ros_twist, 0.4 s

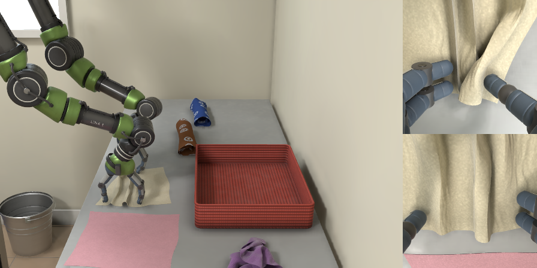R 435 -112 816, 0 1 -100, 100 -1 0, 91, tips 0 -54 145, 12 54 146, -12 54 146. L 436 104 816, 0 0 -100, -100 1 0, 30, tips 0 23 144, 12 -25 146, -12 -24 145. Base. Camera 677 -1503 1587, 0 93 -37, 100 0 0

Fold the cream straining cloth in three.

right_twist: {linear: {x: 0.000, y: 0.000, z: 0.000}, angular: {x: 0.00, y: 0.00, z: 0.00}}
right_gripper: {position: 0.030}
right_thumb: {thumb_x: 0.000, thumb_y: 0.052, thumb_z: -0.008}
right_index: {index_x: 0.000, index_y: -0.054, index_z: -0.006}
right_middle: {middle_x: 0.000, middle_y: -0.053, middle_z: -0.006}
left_twist: {linear: {x: 0.000, y: 0.000, z: 0.000}, angular: {x: 0.00, y: 0.00, z: 0.00}}
left_gripper: {position: 0.091}
left_thumb: {thumb_x: 0.000, thumb_y: 0.072, thumb_z: 0.000}
left_index: {index_x: 0.000, index_y: -0.065, index_z: -0.002}
left_middle: {middle_x: 0.000, middle_y: -0.068, middle_z: -0.001}
cmd_vel: {linear: {x: 0.000, y: 0.000}, angular: {z: 0.000}}
